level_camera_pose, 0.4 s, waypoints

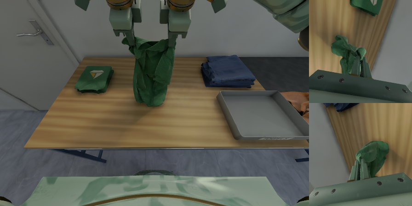R 58 171 379, -1 91 42, 0 42 -91, 5. L -78 171 387, 1 91 42, 3 -42 91, 5. Base. Head 0 55. Camera 475, 0 82 57, 100 0 0
R515543345499591542500542409005 L480543347501591542503458591005 B500500500 E500500

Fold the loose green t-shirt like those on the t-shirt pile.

R515543345500591542500542409000 L480543347501591542503458591000
